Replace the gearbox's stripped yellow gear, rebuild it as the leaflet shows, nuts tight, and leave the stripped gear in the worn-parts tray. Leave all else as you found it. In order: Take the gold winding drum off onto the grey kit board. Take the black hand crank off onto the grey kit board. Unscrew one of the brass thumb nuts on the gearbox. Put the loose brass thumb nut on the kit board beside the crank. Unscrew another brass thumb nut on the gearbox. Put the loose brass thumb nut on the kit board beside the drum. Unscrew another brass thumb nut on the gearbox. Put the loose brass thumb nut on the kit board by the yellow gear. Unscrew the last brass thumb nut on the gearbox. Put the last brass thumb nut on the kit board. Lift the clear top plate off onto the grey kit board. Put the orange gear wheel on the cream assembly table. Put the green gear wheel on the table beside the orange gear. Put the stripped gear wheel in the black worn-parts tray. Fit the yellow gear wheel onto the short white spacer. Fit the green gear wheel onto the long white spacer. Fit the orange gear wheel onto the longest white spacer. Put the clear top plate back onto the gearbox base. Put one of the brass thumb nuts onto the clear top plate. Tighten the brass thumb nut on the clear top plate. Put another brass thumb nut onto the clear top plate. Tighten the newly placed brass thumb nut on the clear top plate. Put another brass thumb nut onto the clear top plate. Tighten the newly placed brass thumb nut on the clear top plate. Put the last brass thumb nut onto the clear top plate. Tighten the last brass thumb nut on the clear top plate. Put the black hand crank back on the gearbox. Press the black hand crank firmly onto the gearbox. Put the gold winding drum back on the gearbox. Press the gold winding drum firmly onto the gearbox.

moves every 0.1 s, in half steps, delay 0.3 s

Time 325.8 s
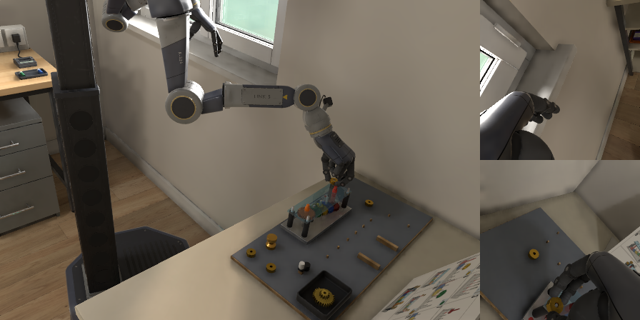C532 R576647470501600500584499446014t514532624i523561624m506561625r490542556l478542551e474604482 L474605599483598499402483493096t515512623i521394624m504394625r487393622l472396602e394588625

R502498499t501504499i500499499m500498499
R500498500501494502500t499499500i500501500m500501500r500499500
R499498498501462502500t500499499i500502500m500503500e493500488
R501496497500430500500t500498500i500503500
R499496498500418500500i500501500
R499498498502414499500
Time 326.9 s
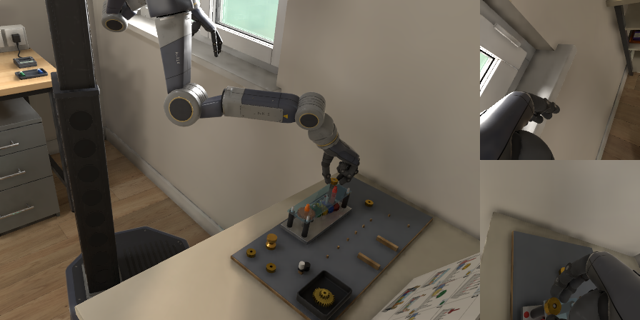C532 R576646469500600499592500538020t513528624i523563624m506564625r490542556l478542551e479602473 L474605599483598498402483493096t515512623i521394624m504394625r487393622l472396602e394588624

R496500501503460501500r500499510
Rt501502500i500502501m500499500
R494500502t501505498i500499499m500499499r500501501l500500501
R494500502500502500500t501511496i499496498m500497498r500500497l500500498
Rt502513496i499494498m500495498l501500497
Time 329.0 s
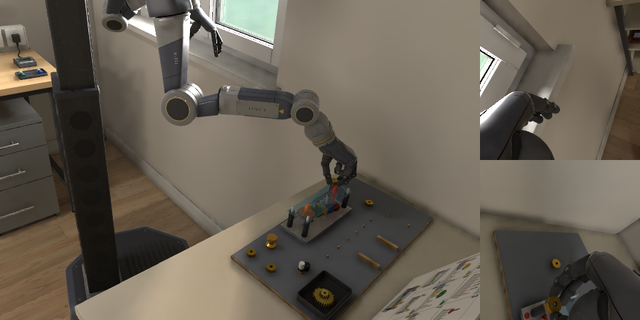C532 R576647469500600500600500492012t510534623i524562625m506559624r490542556l478541551e473604480 L474605599483598499402483493096t515512623i521394624m504394625r487393622l472396602e394588625

Rt511510497i499494498m499500500
R503498508502502499500i499493498m500501501
Rt511509497
Rt508507498i499495498
Rt503503500i500499500
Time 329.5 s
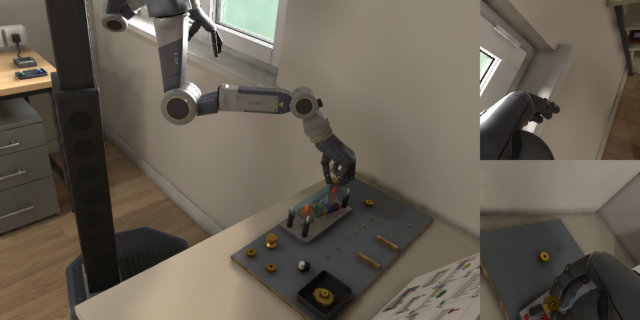C532 R576647469500600500596499472010t510535623i524562625m505557623r490543556l478542551e473604481 L474605599483598499402483493096t515512623i521394624m504394625r487393622l472396602e395588625

Rt500499500i500501500m500500499
Rt501498500i500503500m500502499
Rt502497500i500504500m500503500
Rt502498500m500504500
Rt502499500i500501500
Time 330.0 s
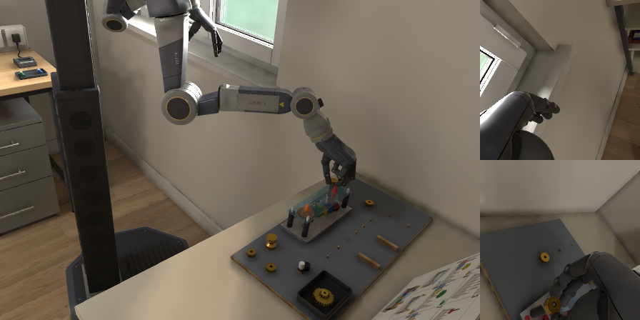C532 R576647469500600500596500472014t508531624i524563625m506558624r490543556l478542551e473604481 L474605599483598499402483492096t515512623i521394624m504394625r487393622l472396602e394588625

hold
R497494499
R497480499
R502468499t502498500i500501500m500502500r500499502l500499501e510498488
R530464500500506500500t503498500m500504501r500498503l500499504
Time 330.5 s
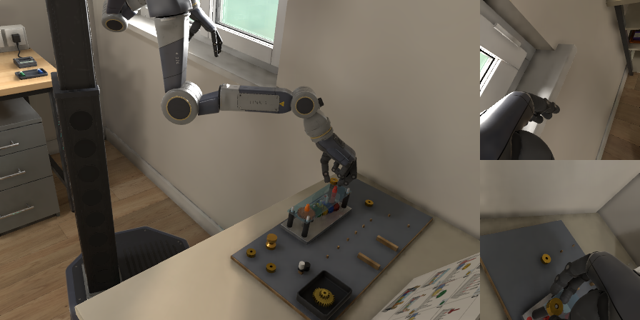C532 R576646470501600500596499472020t510529624i524566625m506562624r490543556l478542551e473604481 L474605599483598499402483492096t515512623i521394624m504394625r487393622l472396602e394588625

R561472499500510500500r500498507l500499503
R587486500500512500500t502499500m500503501r500500504l501499505
R599504498500516500500t502499501r500499503l501500503
R587534498500516500500m501501501r500500502l500500503
R564562500500516500500l500500502
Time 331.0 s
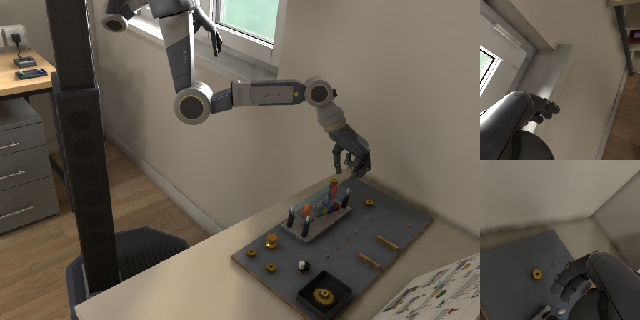C532 R589639470500600500594500466024t513527624i524567625m506566624r490541562l478540555e486601476 L474605599483599499402483493096t515512623i521394624m504394625r487393622l472396602e395588625

R532570501499514498500r500500502
R506562500499512496500r500500502
R496544499499508498500l501500501
R496524499499504498500
R497508499499502498500r500499501
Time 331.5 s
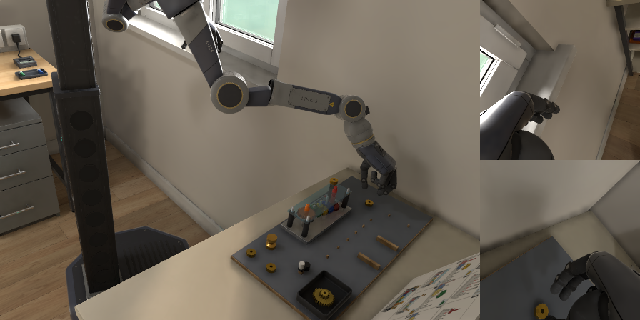C532 R604654470500600500588500453026t515526625i524567625m507567625r490541564l478540558e502593477 L474605599483598499402483493096t515512623i521394624m504394625r487393622l472396602e394588624

Rl500499501
hold
hold
hold
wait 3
R497510499
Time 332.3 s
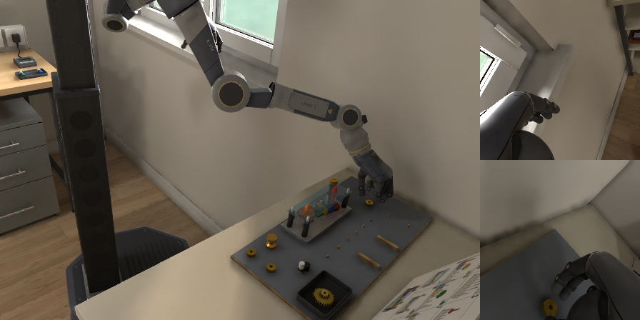C532 R603657470501600500587499451026t515526625i524567625m507567625r490540566l478539560e502593478 L474605599483598499402483493096t515512623i521394624m504394625r487393622l472396602e394588625

R499522496501502502500
R499522496
R499512498
R499504498
R497500499
hold
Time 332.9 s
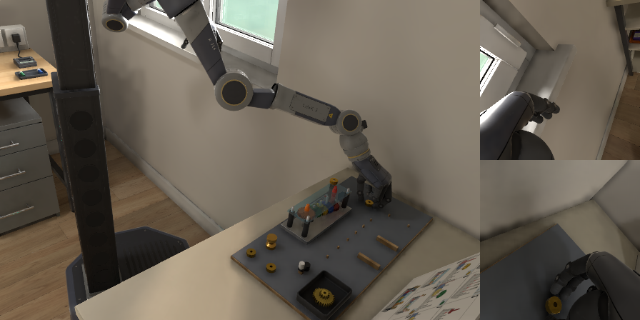C532 R603662469500600500587500450026t515526625i524567625m507567625r490540566l478539560e504592478 L474605599483598499402483493096t515512623i521394624m504394625r487393622l472396602e394588625

Rt500506500i500497501m500495500
hold
Rt500506500i500495500m500494500
Rt500506500i500493500m500497500
Rt500501499i500493499m500500499
Rt500505498i499498499m499497498
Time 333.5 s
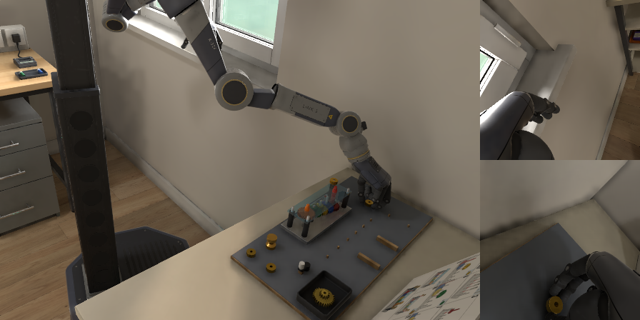C532 R603662469500600500587500450018t515531625i524564626m507563626r490540566l478539560e504592478 L474605599483598499402483493096t515512623i521394624m504394625r487393622l472396602e394588625

Rt501511497i499497498m499494498r500501498l501500498
Ri499498499m500495499r500500497
R497496499t501511497i499496499r500500497l501501497
R497482499t501511497i499494498m500495498r500500497
R498464501m500494498r500500497l501500497
